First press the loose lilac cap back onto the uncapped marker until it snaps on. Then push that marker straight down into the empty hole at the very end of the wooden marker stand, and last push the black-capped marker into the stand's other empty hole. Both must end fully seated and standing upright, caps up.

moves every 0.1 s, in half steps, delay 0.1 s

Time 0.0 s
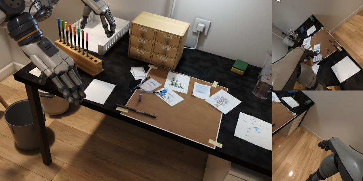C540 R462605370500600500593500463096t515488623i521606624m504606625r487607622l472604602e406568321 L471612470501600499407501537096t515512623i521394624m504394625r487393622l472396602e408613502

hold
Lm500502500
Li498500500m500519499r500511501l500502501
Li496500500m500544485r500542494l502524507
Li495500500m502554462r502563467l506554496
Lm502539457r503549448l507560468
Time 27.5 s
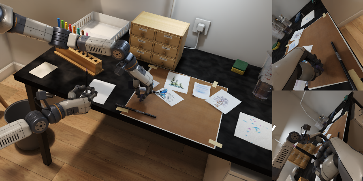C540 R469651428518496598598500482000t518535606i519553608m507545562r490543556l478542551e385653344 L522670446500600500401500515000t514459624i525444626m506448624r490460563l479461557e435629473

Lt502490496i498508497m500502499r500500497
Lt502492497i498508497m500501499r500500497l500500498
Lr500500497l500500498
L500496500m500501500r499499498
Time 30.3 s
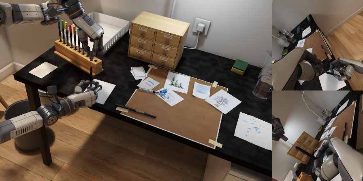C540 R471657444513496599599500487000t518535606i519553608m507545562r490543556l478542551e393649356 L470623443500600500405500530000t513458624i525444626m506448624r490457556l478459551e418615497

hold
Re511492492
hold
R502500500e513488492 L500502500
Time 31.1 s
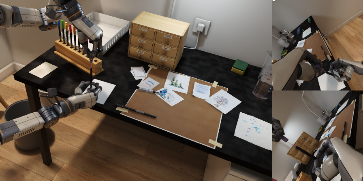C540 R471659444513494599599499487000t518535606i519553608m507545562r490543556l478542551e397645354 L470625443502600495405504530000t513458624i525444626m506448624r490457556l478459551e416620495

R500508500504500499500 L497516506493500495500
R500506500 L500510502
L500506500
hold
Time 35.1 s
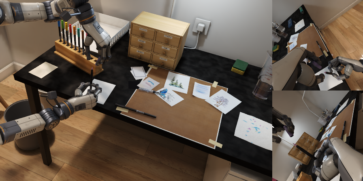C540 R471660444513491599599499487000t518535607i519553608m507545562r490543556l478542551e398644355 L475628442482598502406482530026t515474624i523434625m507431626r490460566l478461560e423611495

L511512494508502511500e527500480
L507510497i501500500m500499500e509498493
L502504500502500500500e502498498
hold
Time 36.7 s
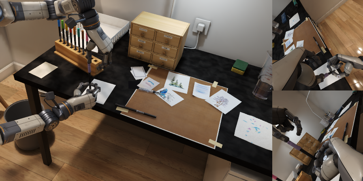C540 R470660444513491599599493487000t518535607i519553608m507545562r490543556l478542551e398645356 L475632442475597508408474530027t515475624i524433625m507433625r490460566l478461560e426608493

L502516500t500498500
L500522500
L500524500t500493499
L500528500t500490499
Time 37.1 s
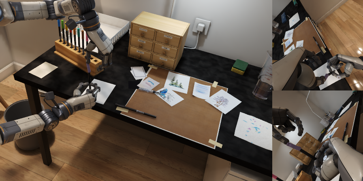C540 R469660444513491599599493487000t517535607i519553608m507545562r490543556l478542551e398644356 L475633442476597508408474529034t515482625i524433625m507433625r490460566l478461560e426608494

L500530500t501487499
L500532500t501484499
L500532500t502481498
R504502501 L504502501500500500500t502481498i500497500m499497500
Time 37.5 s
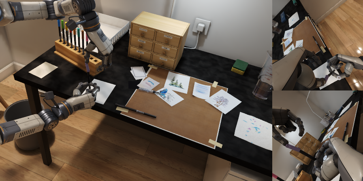C540 R469660444513491599599492487000t517534607i519552608m507545562r490543556l478542551e398644356 L475633442475596508408473529038t513486625i524433625m507433625r490460566l478461560e426608494

Lt503479497
Lt502484497
Lt502488497
Lt502491498
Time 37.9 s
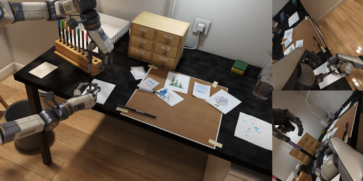C540 R470660444513491599599493486000t517535607i519553608m507545562r490543556l478542551e398645356 L475632442474596508408473529027t515472624i524430625m506430625r490460566l478461560e427608493

Lt501494499
R498502502 Lt501497500
Lt500498500
Lt500499500
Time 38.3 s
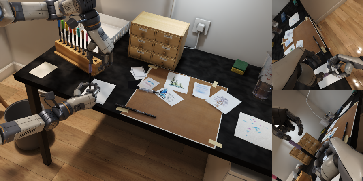C540 R470660444513491599599493486000t517535607i519553609m507545562r490543556l478542551e398645356 L475632442475596508408473529026t516470623i524430625m506430625r490460566l478461560e427608493

L500508500t500499500
L498496500498500498500t499500500
L496486499499500496500t499500500
L493486503497500491500t499503500
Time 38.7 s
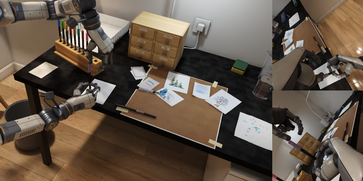C540 R469660445513491599599493487000t517535607i519553608m507545562r490543556l478542551e398645356 L475632442475597507408474529026t516471624i524430625m506430625r490460566l478461560e426608494

L491490503496500487500t500505501
L490496502496500489500e468474525
L489498504496498489500e471482518
L490496502496500487500t500501500e471494516
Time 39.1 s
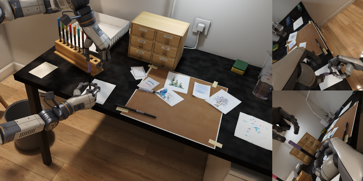C540 R470660444513491599599493487000t517535607i519553608m507545562r490543556l478542551e398645356 L473630442483598505406482530031t515476625i524430625m506430625r490460566l478461560e421603498

L486500500494502483500e475556502
L479506505493502477500e472610484
L482514509493498479500
L491522509
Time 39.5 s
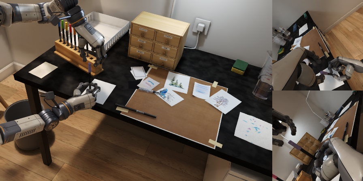C540 R470660445513491599599493487000t517535607i519553608m507545562r490543556l478542551e398645356 L470630443498600500405498531032t515476624i524430625m506430625r490460566l478461560e415615498

L497526504500500498500
L500524500500500498500
L498516500
hold
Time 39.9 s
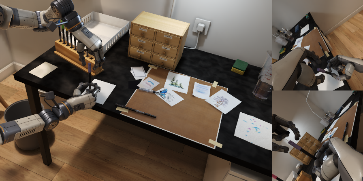C540 R470660444513491599599493487000t517535607i519553608m507545562r490543556l478542551e398645356 L469635443501600499405501530032t515476624i524430625m506430625r490460566l478461560e410624496

hold
Lt500499500m500501500
Lt500495500i500504500m500505500
hold
Lt500495500i500504500m500505500
Lt500496500i500504500m500505500
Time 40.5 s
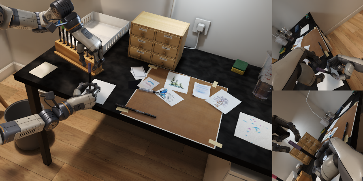C540 R470660444513491599599493487000t517535607i519553608m507545562r490543556l478542551e398645356 L469636444501600500405501530024t515473624i524433625m506434625r490460566l478461560e410625496

Lt500496500i500504500m500505500
Lt500496500i500504500m500505500
Lt500496500i500504500m500505500
Lt500496500i500504500m500505500
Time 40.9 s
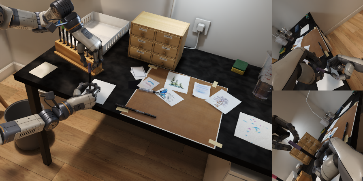C540 R470660444513491599599493487000t517535607i519553608m507545562r490543556l478542551e398645356 L469636444501600500405501530014t515468624i524437625m506440625r490460566l478461560e410625496

Lt499495500i500505500m500505500
Lt499495500i500505500m500505500
Lt499500500i500505500m500505500
Li500505500m500500499
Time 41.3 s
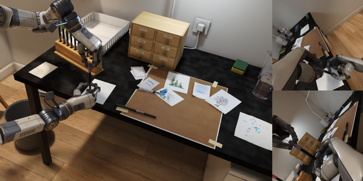C540 R470660444513491599599493486000t517535607i519553608m507545562r490543556l478542551e398645356 L469636444501600500405501530005t515464625i524443625m506445626r490460566l478461560e410625496

Lt500501499i500505500
Lt501492498i499501499m500503499
Lt501488497i499501499m500506499r500500498l501499498
Li499502498m500506498r500500497
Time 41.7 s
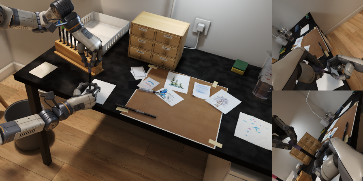C540 R470660444513491599599493487000t517535607i519553608m507545562r490543556l478542551e398645356 L469636444501600500405501530003t515465624i524447626m506446625r490460566l478461560e410625496

Lr500500497l501500497
Lt500492498m500506497r500500497l500500498
Lr500500497l500500498
Lr500500497l500500498
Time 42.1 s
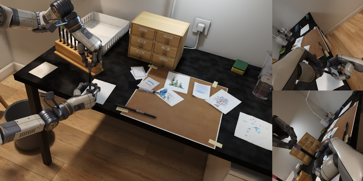C540 R470660444513491599599493487000t517535607i519553608m507545562r490543556l478542551e398645356 L469636444501600500405501530001t516463625i524446625m507447626r490460562l479460556e410625496

hold
L502498498r500500497l500499498
L502496498
L500494500t499491497r500499498l500499498
L500492500
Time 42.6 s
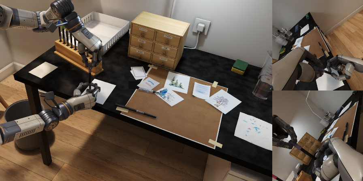C540 R470660444513491599599493486000t517535607i519553608m507545562r490543556l478542551e398645356 L469635443501600500405501530001t516463625i524446625m507447626r490460559l479459553e410624496

hold
L500496500t499490496m499507496r499499499l500499499
Lt500488496i499504499m499508496
Lr500499499
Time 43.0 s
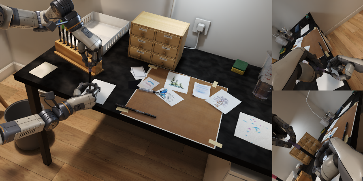C540 R470660444513491599599493487000t517535607i519553608m507545562r490543556l478542551e398645356 L469634443501600500405501530001t515463625i524446625m507447626r490459557l478459552e410624496

Rt501505498 Lr500499499l500500499
Rt500502499i500498499 Lr500498499
Rt500499500i500501500
Rt500498500i500503500
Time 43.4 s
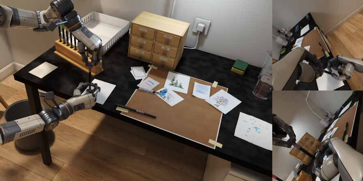C540 R470660444513491599599493487000t518535607i519553608m507545562r490543556l478542551e398645356 L469634443501600500405501530001t516462624i524446625m506447626r490457556l478458551e410624496

Rt500495501i500505500 Lt499491497i499503499
Rt499491501i498511500m500499503r500499502l500499502 Lt499492498i499502499m499507496
Rm500498507r500497504
Rt500499499m500498507r500497504l501498505
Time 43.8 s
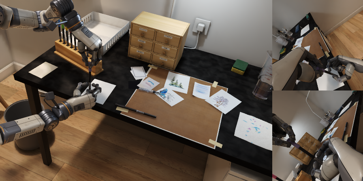C540 R470660444513491599599493487011t517527608i518562608m507545564r490542557l478541552e398645356 L469634443501600499405502530001t515463625i524446625m506447625r490457556l478458551e410624496

Rm500499507r500499505l500499504 Lm500506497
R499496492i500500499m500500505r500500504l500500503
R497494477r500501503l500500502
R496492459r500500502
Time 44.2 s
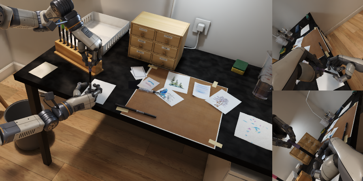C540 R469660443513491599599493487011t518528607i517565608m507543573r490540563l478540557e397645355 L469634443501600499405501530001t515463625i524446625m506447625r490457556l478458551e410624496

R493490442r500500502l500500501
R496490447499498506500m500500501l500500501 L500482500500498500500
R501490468498498516500r500500501 L500454500500492500500
R503490482498496526500 L501432504500486500500
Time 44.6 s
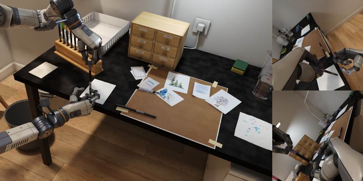C540 R468658433513493599599496487010t518528607i518565608m507543574r490540565l478540558e395646344 L469631443501600499404502529001t515463625i524446625m506447625r490457556l478458551e411623496

R503492480497496532500l501499501 L499418508500480502500
R503492478495496534500 L495428519502476502500t498491497
R503492480495494534500 L490448537502470500500
R503492480497494534500 L487472549500466500500
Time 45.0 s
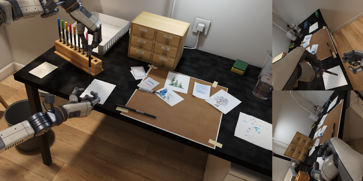C540 R469656428511498599597520490010t518528607i518565608m507543574r490540566l479539559e391647339 L468616447501600500401501513001t515463625i524446625m506447625r490457556l478458551e417607499

R503492478497494534500 L486488554500466500500e488514502
R503492478495496534500 L483496558500468500500t499490496m499508496e477514507
R505490479495496534500 L483496558502466500500t499489496i499503499e476510511
R505492481495494534500 L485496556502466500500t499488496e472498514
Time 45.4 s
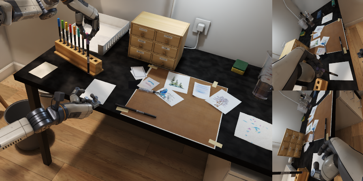C540 R470654424507504600590544492010t518528607i518565608m507543574r490540566l479539559e390648338 L465613459501600499401501487001t515462624i524446625m506447625r490457556l478458551e414609500

R505492481495494534500 L485496556502468500500t501488496i499505498m500506497e461486518
R505492481497496534500 L485496558502468500500t501490497i499504499e457480520
R505492479497496534500 L485496558502466500500t501491497i499503499m501505498e457480518
R505492479495494534500 L496496564500470500500t500492498e462484512
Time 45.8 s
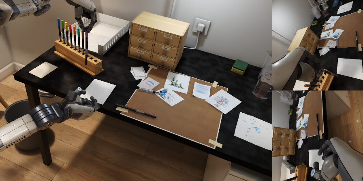C540 R471653419502508600576565493010t518528607i518565608m507543574r490540566l479539559e394644335 L462612471501600500407501463000t516461624i524446625m506447625r490457556l478458551e407608503

R503492478495494532500 L515496573500478500500m500505498e468494509
R503492480495494534500 L529498575502486500500
R505492481495496534500 L537500564502494500500
R505492481497496534500 L530502543t500490496i499504498m499506497
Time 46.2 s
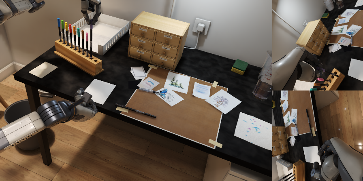C540 R471651414496511599557582493010t518528607i518565608m507543574r490540566l479539559e400637333 L466611487501600500414501450001t516462625i524445625m506447626r490457556l478458551e400606505

R505492481497494534500 L513500518t500489496i499505498
R505492479495494534500 Lt500490497i499504499m500506497
R505492479495494534500 L500500500t499493497i499503499m500505497
R505492481495496532500
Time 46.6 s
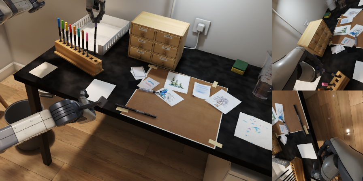C540 R472649409489512599534594492010t518528607i518565608m507543574r490540566l479539559e407630334 L468611491501600500414501450000t516461624i524445625m506447626r490457556l478458551e401606505

R504494484496496528500
R502496488497498520500 Lm500505498
R501498496499498508500
hold
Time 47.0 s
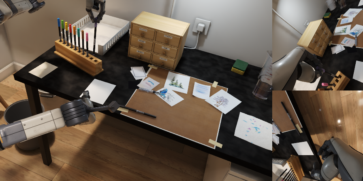C540 R473648406485512598517598490010t518528607i518565608m507543574r490540566l479539559e411623337 L468611491501600501414501450000t516461624i523445625m506447626r490457556l478458551e400606505

hold
hold
L498508498505500497500
L497514493507500493500
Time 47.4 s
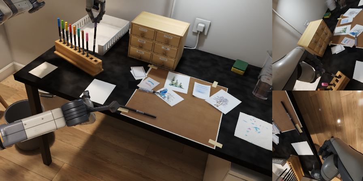C540 R473648406485512598517598490010t518528607i518565608m507543574r490540566l479539559e412623337 L468612491501600501414502450000t516461624i523445625m506447626r490457556l478458551e400606505

L497518493507500491500
L499520496507500493500
L498522498
L498522500
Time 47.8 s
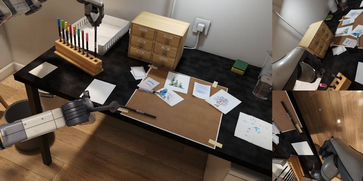C540 R473648406485512598517598490010t518528607i518565608m507543574r490540566l479539559e412623337 L468616490507600507414509450000t516461624i523445625m506447626r490457556l478458551e397609505

L500522500
L500518500
L500520500
L500522500
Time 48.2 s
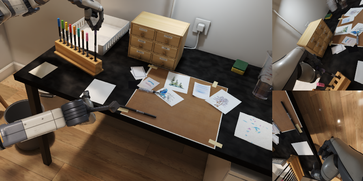C540 R473648406485512598517598490010t518528607i518565608m507543574r490540566l479539559e412623337 L468620490507600507414509450000t516461624i523445625m506447626r490457556l478458551e395611505

L500526500
L500532500
L500534500
L500532500500500498500
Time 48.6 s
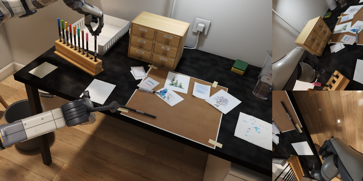C540 R473648406485512598517598490010t518528607i518565608m507543574r490540566l479539559e412623337 L468627490507600507414509450000t516461624i523445625m506447626r490457556l478458551e392613505

L498530500
L498526500e489518494
L500522500
L500518500
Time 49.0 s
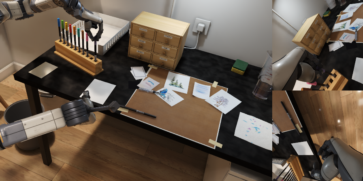C540 R473648406485512598517598490010t518528607i518565608m507543574r490540566l479539559e412623337 L468633490507599507414510450000t516461624i523445625m506447626r490457556l478458551e388616504

L500510500
Lt500491498i499504499
Lt500490497m500506497
Lt500489497i499505498
hold
Lt499495498i499501499m500501498r500501502l500501501
Lt499505500i500493500m500492500r500501504l501502505
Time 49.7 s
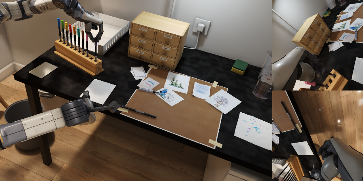C540 R473648406485512598517598490010t518528607i518565608m507543574r490540566l479539559e412623337 L468634490508599507414511450000t517460624i524445625m506447625r490457556l478458551e388617504

Lt498512500i501489500m500487500r500503507l501503506
Lt498514500i500489500m500487500r500502507l501501506
Lt499509500m500492500r500501505
Li500498500r500500502l500500502
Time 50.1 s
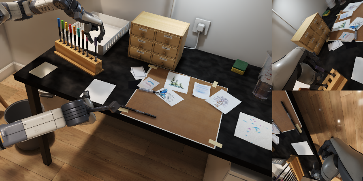C540 R473648406485512598517598490010t518528607i518565608m507543574r490540566l479539559e412623337 L468635490507599507414510450020t515470624i524435625m506435625r490460563l479461557e387617503

Lr500500502l500500502
L500496500
L500472500m500501500
L505446495500498500500
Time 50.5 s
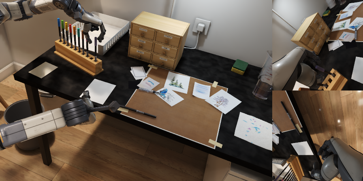C540 R473648406485512598517598490010t518528607i518565608m507543574r490540566l479539559e412623337 L468634490507600507414510450027t515474624i524433625m506432625r490460566l478461560e388617504

L518440474500494502500
L533448454498488502500
L538464447498486500500
L536478449500488500500
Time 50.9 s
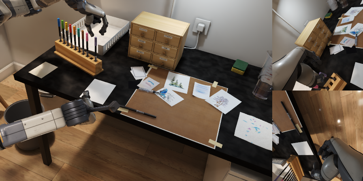C540 R473648406485512598517598490010t518528607i518565608m507543574r490540566l479539559e412623337 L472623485506600506416509446026t515474624i524433625m506433625r490460566l478461560e399609505

L523490469500492500500
hold
hold
hold
